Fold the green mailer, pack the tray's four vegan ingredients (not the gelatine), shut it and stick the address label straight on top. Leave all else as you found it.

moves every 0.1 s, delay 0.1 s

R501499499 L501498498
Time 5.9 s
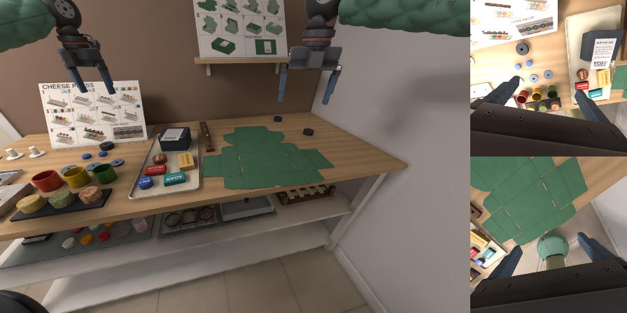C534 R548530366500600500598500480110e653495298 L377531399500600500598500480110e322517292

B495502503
L501498499 B483506510
R499497496 B472511517
B468513519
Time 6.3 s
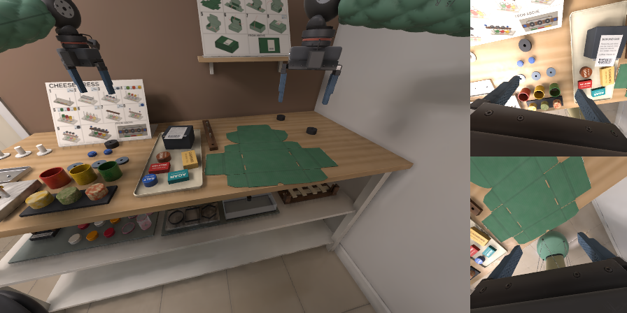C535 R547531366500600499598500480110e651494297 L376531398500600499598500480110e320517290

B473510516
B487505508
hold
hold
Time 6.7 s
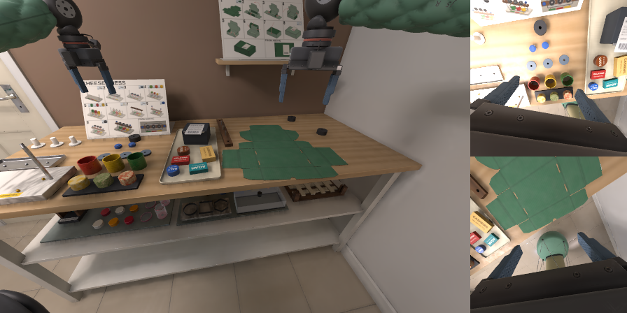C534 R549530368500600500598500480110e655496300 L378531400500600500598500480110e324516295

hold
hold
hold
hold
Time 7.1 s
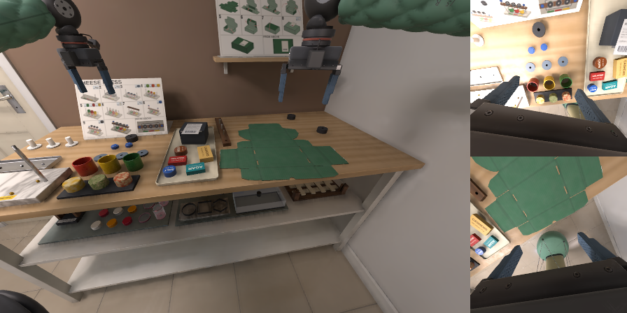C534 R548530366500600500598500480110e653495298 L376531398500600500598500480110e321517292

hold
hold
hold
R507502499500499500460 L515502494500499500460e502504508
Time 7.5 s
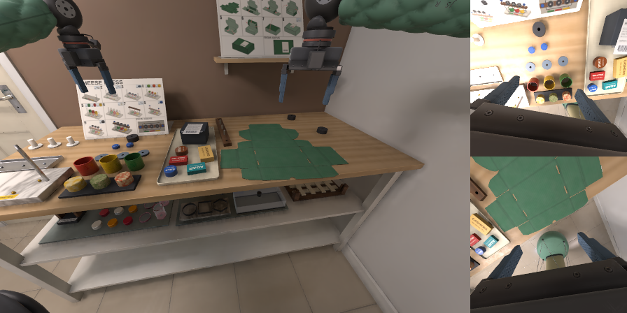C534 R548531367500600500598500480110e653495298 L377531399500600500598500480110e321517292

R515506500500497500460 L531506489500498500460e503509514
R522510503500496500460 L544509487500498500460e505505515
R526511504500496500460 L551510486500497500460e508495514
R530513505500496500460 L556512484500497500460e510489514
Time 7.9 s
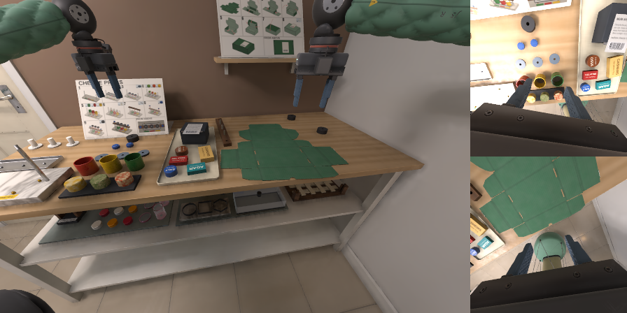C534 R556535368500600499599500485043e658500295 L394536394500600500599500484043e323518297

R534516505501495500460 L559513482500497500460e513484516
R535517505501494500476 L559513483500496499476e515482518
R536517506500494500500 L560513483500496499500e518479520
R536517506500494500500 L560514483500497499500e521479523
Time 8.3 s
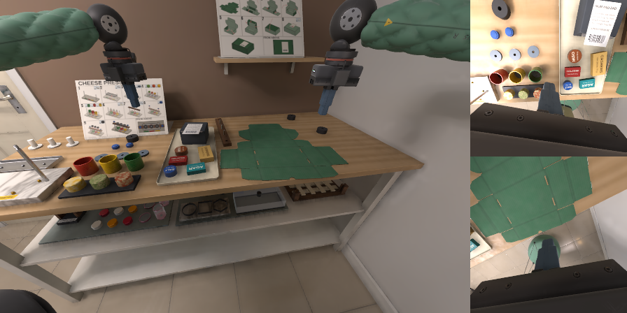C534 R571542371500600500600500493000e666507290 L419542388500600500599500489000e328511303

R536517506500495500500 L560514483500497500500e524476524
R536517506500495500500 L560514482500496500500e527475526
R536517506500494500500 L560513482500496499500e531475528
R535516506501494500500 L559513483500497499500e533476529
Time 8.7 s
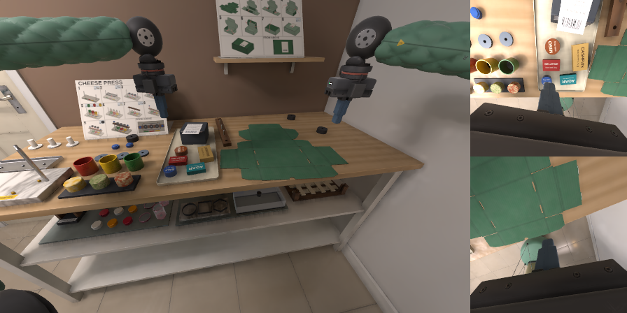C534 R586550374500600499600500502000e672515284 L444549381499600500600501494000e338501313

R536517506501494500500 L560514483500497499500e538475531
R535518506500494500500 L560514483500496499500e541475531
R535518506500495500500 L561514483500496499500e545476532
R532521505500495499500 L560514483500497500500e549477532
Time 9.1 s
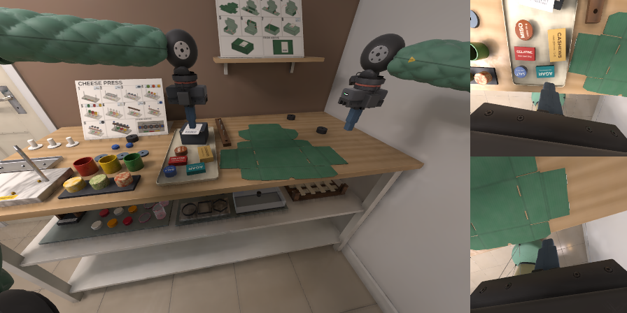C534 R601559378499600500599501510000e677521278 L470556374500600500600500500000e354490324

R529524504500495499500 L559513484500497500500e551479531
R522528503500496500500 L557517484500496499500e552483531
R515532502501498500500 L552524485500496499500e551489530
R506533501 L539536488e543499530
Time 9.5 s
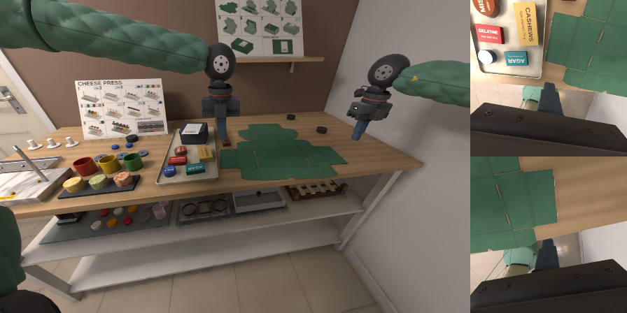C534 R611571379500600500599500516000e680528274 L495564367499600500600501505000e375481336

R501529500 L522546494501499499500e529511527
R498522500 L508545497e518515522
R498517499 L501536499e511515517
R498509498 L499519499e507510511
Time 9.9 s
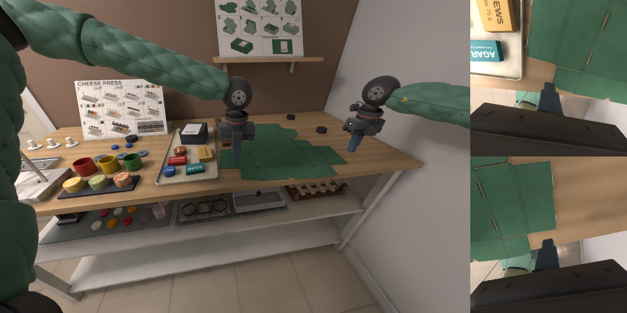C534 R611583379500600500599500516000e681532274 L501583365500600500600500506000e383485344

L499506499
hold
hold
hold
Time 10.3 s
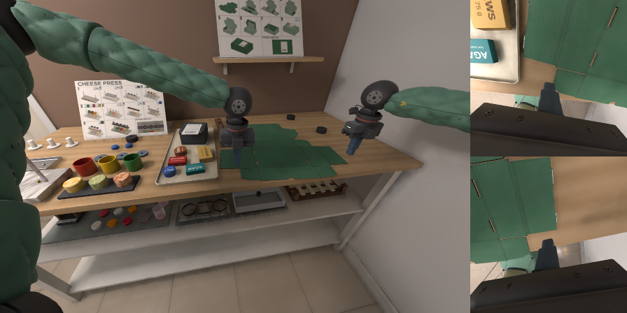C534 R611584379500600500599500516000e681533274 L501585365500600500600500506000e384486345

hold
L498498499
R497497499 L497497499
hold
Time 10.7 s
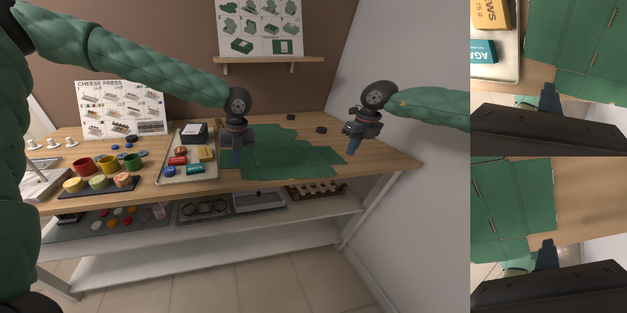C534 R611584379500600500599500516000e681532274 L500585365500600500600500506000e383486345

hold
hold
L499512499
L498524498
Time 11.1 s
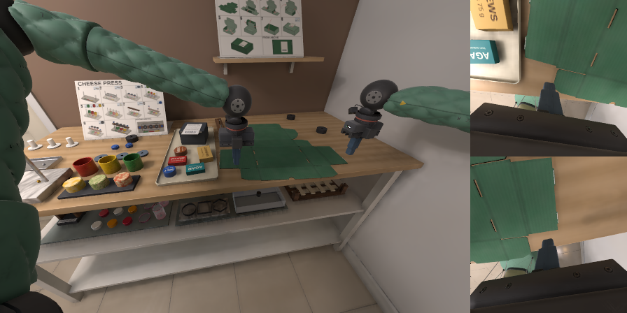C534 R611583379500600500599500516000e681532274 L500587365500600500600500506000e383487345

R499498500 L498527498e509512512
L499523499
L500516499
L502509499500500500500
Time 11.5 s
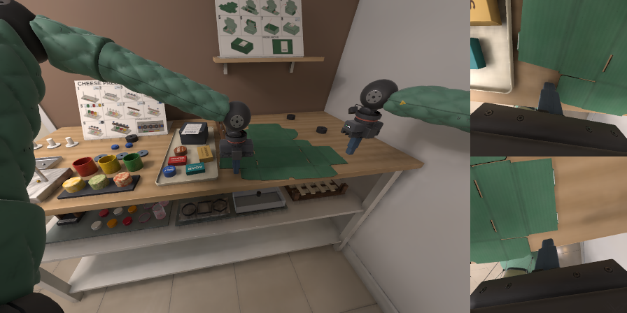C534 R611583379500600500599500516000e681532274 L500597365500600500600500506000e386490349

L506503499
L511500500500499500500
L515501500500497500500
L517501501500496499500
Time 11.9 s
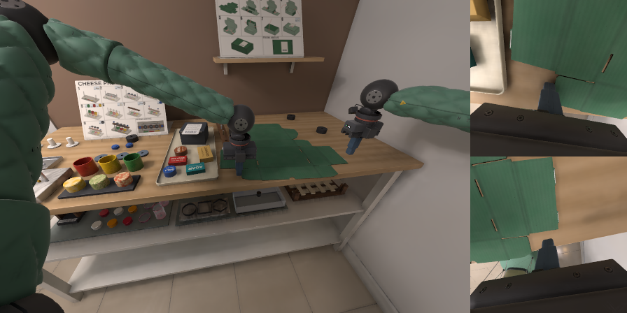C534 R611583379500600500599500516000e681532274 L505598365499600500600501508000e391490351

L517501501500496499500e521500509
L516501501500496499500
L514501500500497500500
L511501500500498500500
